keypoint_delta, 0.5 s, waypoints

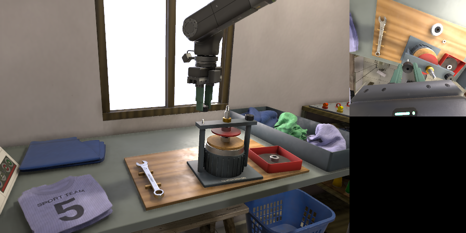R 94 173 732, 0 100 -1, 72 1 69, 28. Base. Camera 423, 0 28 96, 100 -2 0

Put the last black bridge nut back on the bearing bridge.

R498538499521500520481500481 B500500500
